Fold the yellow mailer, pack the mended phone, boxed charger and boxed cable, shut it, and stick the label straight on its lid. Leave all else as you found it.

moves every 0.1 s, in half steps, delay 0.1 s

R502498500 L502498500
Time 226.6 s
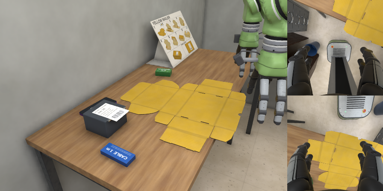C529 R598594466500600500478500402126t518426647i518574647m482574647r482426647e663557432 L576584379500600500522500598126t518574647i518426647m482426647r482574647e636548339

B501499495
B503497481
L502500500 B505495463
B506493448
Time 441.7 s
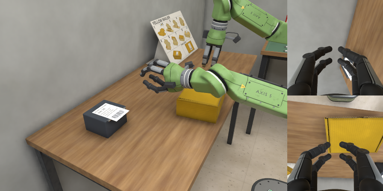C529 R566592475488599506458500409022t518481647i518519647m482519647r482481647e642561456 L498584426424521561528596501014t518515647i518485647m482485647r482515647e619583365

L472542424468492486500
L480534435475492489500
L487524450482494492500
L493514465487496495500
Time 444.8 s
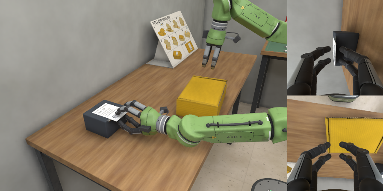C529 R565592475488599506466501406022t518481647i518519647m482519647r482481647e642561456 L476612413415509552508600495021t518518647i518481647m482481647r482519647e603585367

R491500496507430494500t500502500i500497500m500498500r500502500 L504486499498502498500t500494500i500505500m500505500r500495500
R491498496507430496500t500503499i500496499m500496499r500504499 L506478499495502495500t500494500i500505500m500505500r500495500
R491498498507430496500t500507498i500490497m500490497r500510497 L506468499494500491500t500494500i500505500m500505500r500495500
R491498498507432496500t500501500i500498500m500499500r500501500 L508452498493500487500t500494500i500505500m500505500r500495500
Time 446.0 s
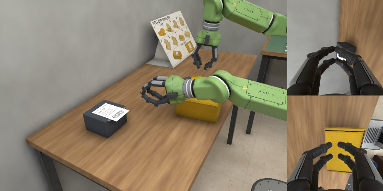C529 R558592473490599504594510468013t518485646i518514647m482514646r482485646e637551456 L501595424417529548525596485000t518504647i518492647m482494646r482506646e624582363

R489498496505430497500 L607498553i500506498
R489500496505430497500 L607496553499498496500t500497498i500505498
R491500498505430497500 L607496553499496494500
R491498498505432497500e492478500 L607496551497496495500e503500483
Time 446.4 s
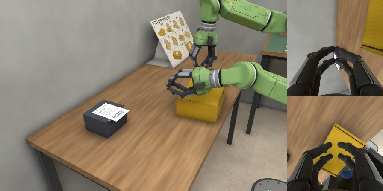C529 R555592472492600504598508520013t518485646i518514647m482515646r482485647e635548456 L525594435417532546528595484000t518505647i518492647m482494646r482506646e634580355

R491498496505432497500 L607494551497496495500r500496498e485504479
R491498496505430497500 L607492553497496495500e474506493
R489498496505430497500 L605494554497496495500m500504498
R483498495504438497500 L603494552496496493500
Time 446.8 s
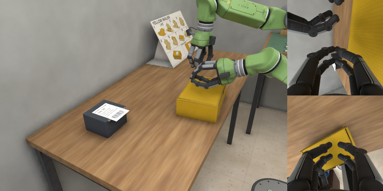C529 R553592471493600503574503567013t518485646i518514647m482515646r482485647e632543456 L548593446417536543532593483000t518505647i518493647m482494646r482506646e631581350

R476498495502448498500 L596494549496496493500t500497498
R485500495502468498500 L562498532
R495500497502486500500 L525500513
R500498498 L507502503i500504497
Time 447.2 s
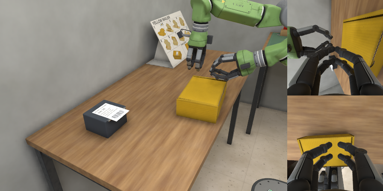C529 R549592470494600503544500590013t518485646i518514647m482515646r482485647e628540457 L566592456417539540535592483000t518505646i518493647m482494646r482506646e627581356

L504500501500500498500i500504498
hold
hold
hold
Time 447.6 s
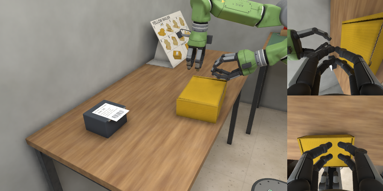C529 R549592470494600503543500590013t518485646i518514647m482515646r482485647e628540456 L567592456418541540537591482000t518505646i518492646m482494646r482506646e626581356

hold
L500500498
hold
L502500498i500504498r500497498
R502498500 Lt500498498m500503498
hold
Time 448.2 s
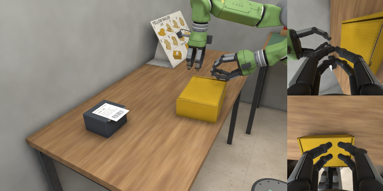C529 R549592470494600503543500590013t518485646i518514647m482515646r482485647e628540456 L567592456418541540537591482000t518505646i518493646m482494646r482507646e626581356

Lt500498499
L477500488500500502500t500499499i500501499m500502499r500498499
L436504466501502504500t500506500i500495500m500495500r500505500
L406508450503504505500t500514501i500487501m500488501r500512501
R502498498 L396508444504506507500t500515501i500486501m500486501r500514501
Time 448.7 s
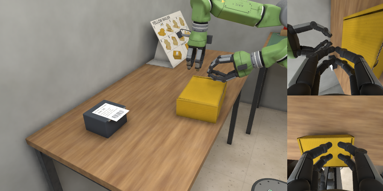C529 R549592470494600503543500590013t518485646i518514647m482515646r482485647e628540456 L560593453417540540535592482000t518507645i518492646m482493645r482507646e628581354

L396506444504506507500i500490501
L397504446504506507500t500504500r500505500
L395506448504504507500i500499500m500498500
L395506448503504505500t500499500
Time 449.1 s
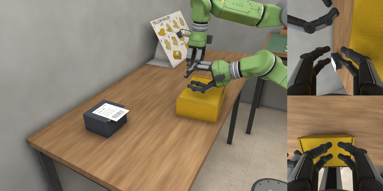C529 R549592470494600503543500590013t518485646i518514647m482515646r482485647e628540456 L537594442418535545531594483026t518522646i518479647m482480646r482520646e634581352

L395502446503504505500
L394500445503502505500m500501500
L392500445503502505500t500499500i500501500r500499500
L392500445
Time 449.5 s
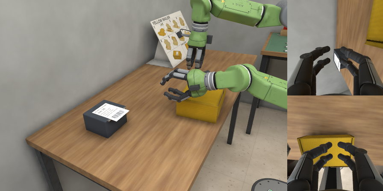C529 R549592470494600503543500590013t518485646i518514647m482515646r482485647e628540456 L514595431418531548527595484026t518521646i518479647m482479646r482521646e631581359

L394500445503502504500
L395500446503502504500
L423502447498502498500
L474500446489500488500
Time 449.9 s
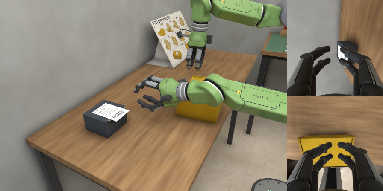C529 R549592470494600503543500590013t518485646i518514647m482515646r482485647e628540456 L491596419418527550524596486024t518520646i518480647m482480646r482520646e616582365

L511500447485500479500
L522498448485500477500
L516498460488500482500
L508500480494500489500
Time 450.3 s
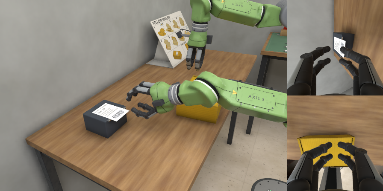C529 R549592470494600503543500590013t518485646i518514647m482515646r482485647e628540456 L489597407423542548535591478024t518520646i518480647m482480646r482520646e613580365

hold
hold
hold
hold
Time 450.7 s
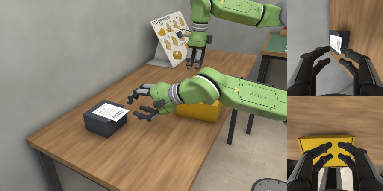C529 R548592470494600503543500590013t518485646i518514647m482515646r482485647e628540456 L490597405425547547540588475024t518520646i518480647m482480646r482520646e613580364

hold
L502498500
L500514502504500507500t500498499i500503499m500503499r500498499
L495540505512500520500t500495499i500508498m500508498r500492498
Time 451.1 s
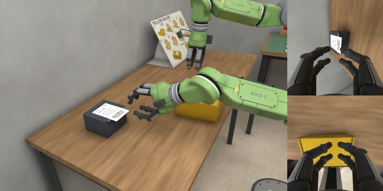C529 R549592470494600503543500590013t518485646i518514647m482515646r482485647e628540456 L490597405425547547540588475024t518520646i518480647m482480646r482520646e613580364

L489558508518500529500t500499500i500503500m500502500r500498500
L482560510521500532500t500496499i500506498m500506498r500494498
L477550515519500531500t500502501i500496501m500496501r500504501
L469534519516498527500
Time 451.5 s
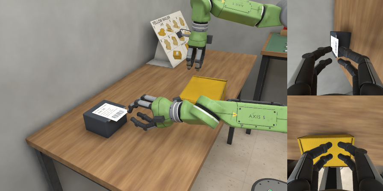C529 R549592470494600503543500590013t518485646i518514647m482515646r482485647e628540456 L487607407419527552523596486016t518517646i518485646m482485645r482515645e614584364

L465520520513498522500
L467508517507498513500r500502501
L471502516
L479498515
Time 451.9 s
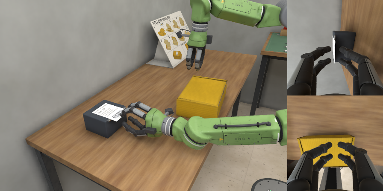C529 R548592470494600503543500590013t518485646i518514647m482515646r482485647e628540456 L479612411415509552508600495021t518518647i518481646m482481646r482519646e606586366

L488496511
L495496505
hold
hold
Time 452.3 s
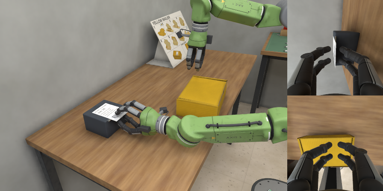C529 R549592470494600503543500590013t518485646i518514647m482515646r482485647e628540456 L476612413415509552507600495021t518519647i518481646m482481646r482519647e602585367

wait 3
L502496502
hold
hold
Lt500499500i500501500r500499500
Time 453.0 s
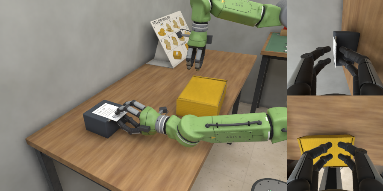C529 R548592470494600503543500590013t518485646i518514647m482515646r482485647e628540456 L476612413415509552507600495021t518518647i518481646m482481646r482519647e602585367

Lt500495500i500504500m500504500r500495500
hold
Lt500495500i500505500m500504500r500495500
Lt500495500i500505500m500504500r500495500
Lt500495500i500505500m500504500r500495500
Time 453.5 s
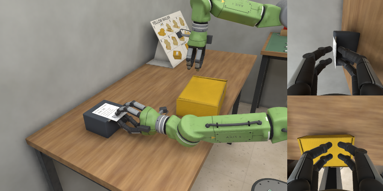C529 R548592470494600503543500590013t518485646i518514647m482515646r482485647e628540456 L476612413415509552507600495011t518513647i518486646m482485646r482514647e602585367

Lt500495500i500505500m500504500r500495500
Lt500495500i500505500m500504500r500495500
Lt500495500i500505500m500504500r500495500
Li500505500m500504500r500495500
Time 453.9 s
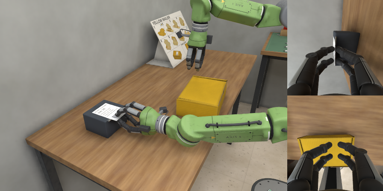C529 R548592470494600503543500590013t518485646i518514647m482515646r482485647e628540456 L476612413415509552507600495000t518507647i518491647m482489646r482508647e602585367

Lt500499500i500500499m500504500
Li500500499m500505500
Lt500495498i500508497m500506498r500493497
Lt500489495i500516493m500512493r500486493
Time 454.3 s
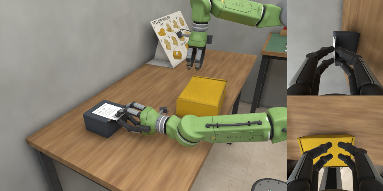C529 R549592470494600503543500590013t518485646i518514647m482515646r482485647e628540456 L476612413415509552507600495000t518506647i518491647m482492647r482506647e602585367

Lt500485492i500522489m500519489r500479488
L504494501
L506488499500500498500
L508480498496500493500i500520490r500481490
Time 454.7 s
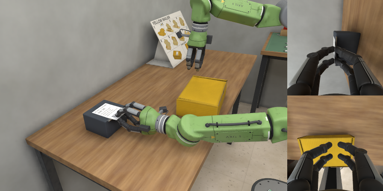C529 R548592470494600503543500590013t518485646i518514647m482515646r482485647e628540456 L476612413415509552508600495000t518504646i518493646m482493646r482504646e602585367

L510472498494500489500
L508456498492500489500r500482490
L508446498491500488500
L528442508491500486500
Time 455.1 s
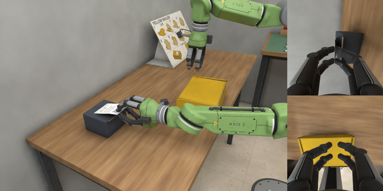C529 R549592470494600503543500590013t518485646i518514647m482515646r482485647e628540456 L477605413416518552515598490000t518504646i518493646m482493646r482504646e605584366

R502498500 L558444525493498487500
L584460538496496491500
L600478548497496495500
L607492553497498496500
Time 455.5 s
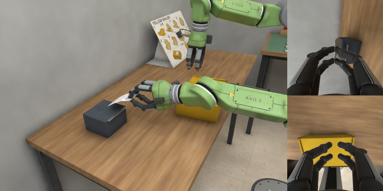C529 R548592470494600503543500590013t518485646i518514647m482515646r482485647e628540456 L491596419417528549524596486000t518504646i518493646m482493646r482504646e614581366

L607496553500498498500e568498475
L607498553500498498500e559500469
L607498553499498496500e546498464
L607496553499498496500e531496463
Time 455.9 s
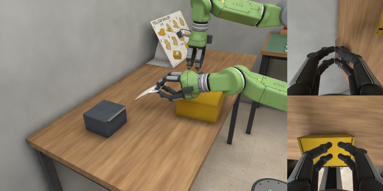C529 R549592470494600503543500590013t518485646i518514647m482515646r482485647e628540456 L514595430417531547527595485000t518504646i518493646m482493646r482504646e630580360

L607496553497498496500e517498464
L607494553497498495500
L607494553497496495500
L607494553497496495500
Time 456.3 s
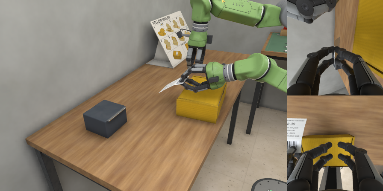C529 R549591470494600503543500590013t518485646i518514647m482515646r482485647e628540456 L537593442417534544530594483000t518504646i518493646m482493646r482504646e634579352

L607494553496496493500
L607492553496496493500
L603494552496496493500
L573496538497496495500
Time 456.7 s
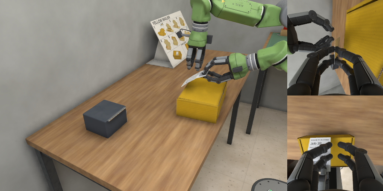C529 R549592470494600503543500590013t518485646i518514647m482515646r482485647e628540456 L560592453417539541534592483000t518504646i518493646m482493646r482504646e629579352

L537500519
hold
hold
hold
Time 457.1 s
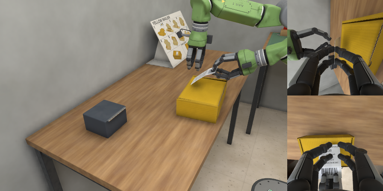C529 R549592470494600503543500590013t518485646i518514647m482515646r482485647e628540456 L567592456417540539536591482000t518504646i518493646m482493646r482504646e626580356

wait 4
L502500500
hold
hold
R505500495498500498500 L491512508e501490506
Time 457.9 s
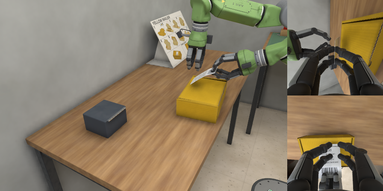C529 R549592470494600503543500590013t518485646i518514647m482515646r482485647e628540456 L567592456417541539537591482000t518504646i518493646m482493646r482504646e626580356

R508502490497500496500 L481524514
R510506488 L486522511
R511512485 L498518502
R513512483 L511520496499500494500
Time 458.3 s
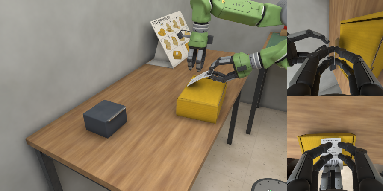C529 R550593468496600502543500590013t518485646i518514647m482515646r482485647e628540456 L564596458417541539537591482000t518504646i518493646m482493646r482504646e626579358

R516518480 L520528490496500489500
R518526480 L519532492493500487500
R518538480 L513530495493500485500
R513544485 L508526498493500485500
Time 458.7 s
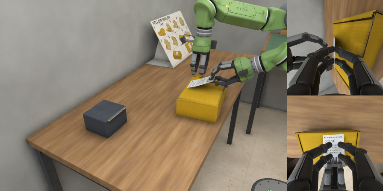C529 R553597464495600502543500590013t518485646i518514647m482515646r482485647e632543454 L567602457420547538542588479000t518504646i518493646m482493646r482504646e626579357

R509546492 L504522497493500487500
R505538495 L502516500496500491500
R504528497 L502512500496500493500
R504520499 L502506500
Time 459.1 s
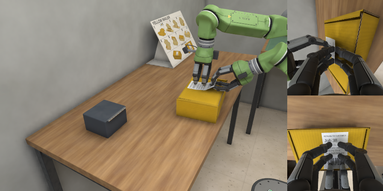C529 R555606462496600502543500590013t518485646i518514647m482515646r482485647e634548453 L568607457425556535550583476000t518504646i518493646m482493646r482504646e626579359

R502516500 L502502498
R502514500
R502518500
Rm500500501r500499501
